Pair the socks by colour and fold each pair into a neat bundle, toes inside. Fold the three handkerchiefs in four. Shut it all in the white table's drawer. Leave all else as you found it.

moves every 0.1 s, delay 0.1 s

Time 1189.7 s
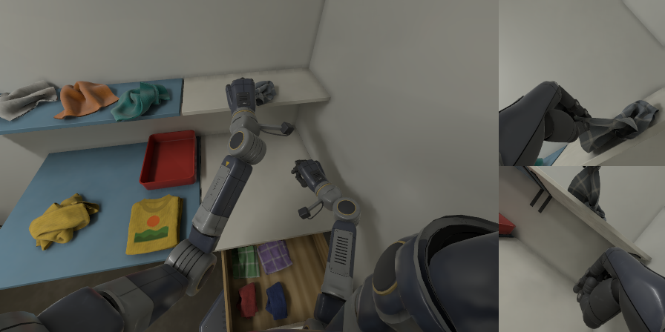C553 R540639355476576561472435570000t521544580i518545623m506543574r490541566l478538560e534629235 L496579386494553585506585447000t514457624i522449626m502453626r487453622l473451610e463619274 E490552

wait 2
L497494496498500499500
L496489493495501498500
L495484491493501498500e509492507
L494483488492501498500
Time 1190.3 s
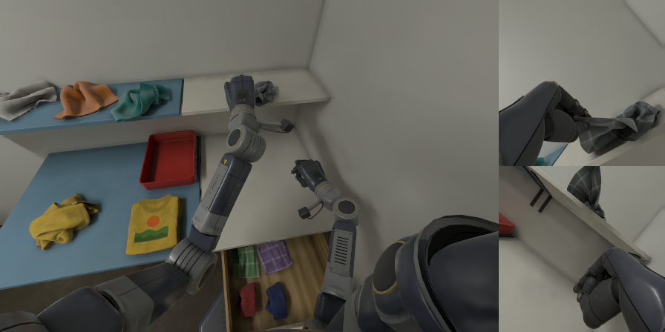C553 R540639355476576561472435570000t521544580i518545623m506543574r490541566l478538560e534629235 L496577385495556583506583444000t514457624i522449626m502453626r487453622l473451610e464618274 E490552

L493485486491501497500
L491487484490501497500
L491493483489501497500
L491498482489501496500
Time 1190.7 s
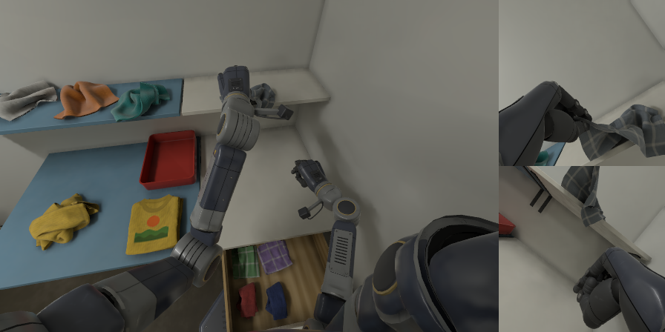C553 R540639355476576561472435570000t521544580i518545623m506543574r490541566l478538560e534629235 L493571379499567574508574433000t514457624i522449626m502452626r487453622l473451610e468614278 E490552

L490502480490500496500
L489504479489500496500
L489506480489501496500
L490507481490501496500
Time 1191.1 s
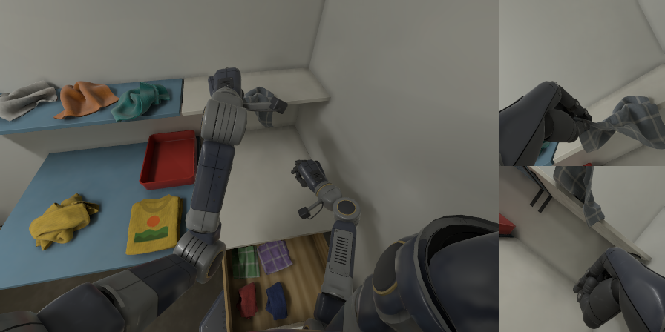C553 R540639355476576561472435570000t521544580i518545623m506543574r490541566l478538560e534629235 L489572371504578562512561422000t514457624i522449626m502452626r487453622l473451610e469613279 E490552

L490508482491500497500
L491509483492500497500
L491511483492500497500
L491513484492500497500t507461476
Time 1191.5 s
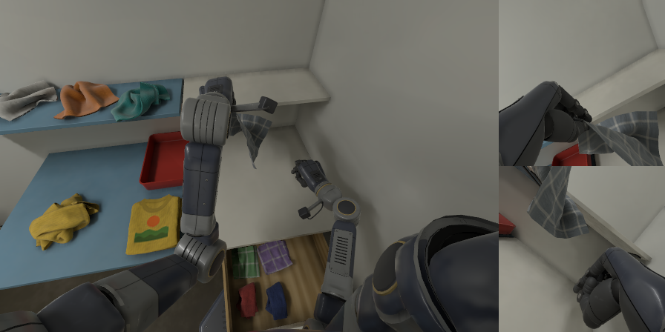C553 R540639355476576561472435570000t521544580i518545623m506543574r490541566l478538560e534629235 L486576363509586551514549414000t514457624i522449626m502452626r487453622l473451610e470613278 E490552

L491515485493501497500
L492516486493501498500
L492516487493500498500
L493515489494500498500
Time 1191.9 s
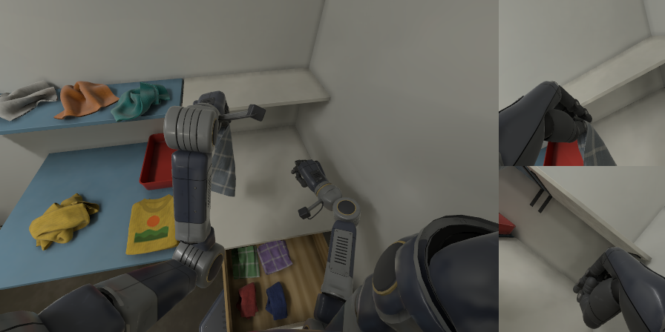C553 R540639356476576561472435570000t521544580i518545623m506543574r490541566l478538560e534629235 L483582357513590542515540410000t514457624i522449626m502452626r487453622l473451610e468615276 E490552

L495512491495501498500
L496510493496501499500
L497505496498500499500
hold
